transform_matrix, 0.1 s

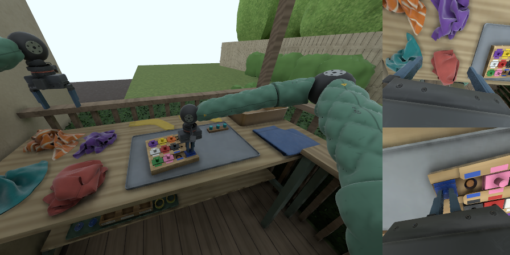R 653 -88 857, 0 0 -100, -23 97 0, 14. L 739 451 1107, 0 0 -100, 0 -100 0, 110. Camera 145 -12 1315, 84 -14 -53, -16 -99 0
right matrix: -0.973 -0.229 0.002 0.653 -0.229 0.973 -0.002 -0.088 -0.001 -0.002 -1.000 0.857; gripper: 0.014
left matrix: 1.000 0.000 -0.002 0.739 0.000 -1.000 0.000 0.451 -0.002 0.000 -1.000 1.107; gripper: 0.110

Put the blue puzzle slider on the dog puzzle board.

right matrix: -0.973 -0.230 0.002 0.652 -0.230 0.973 0.006 -0.083 -0.003 0.005 -1.000 0.856; gripper: 0.027
left matrix: 1.000 0.000 -0.001 0.739 0.000 -1.000 0.001 0.451 -0.001 -0.001 -1.000 1.107
